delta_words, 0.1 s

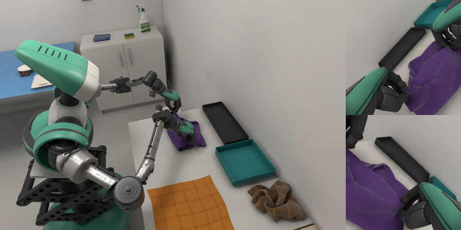R 22 765 761, 4 100 1, 93 -4 37, 0, tips 15 42 122, 21 55 125, 4 55 124, -13 52 122, -28 54 109. L -37 728 944, 1 100 0, -100 1 2, 0, tips 15 -47 121, 21 -57 125, 4 -54 125, -13 -50 122, -28 -52 110. Base. Camera 802, -3 63 78, 100 5 0

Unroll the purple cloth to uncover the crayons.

R left 7 up 19 near 7 ccw 3 tipleft 1t501506498i500494498m500500500r500499500l500500500 L left 3 up 3t503483492i499514495m501507497r500500500l500500500 B500500500
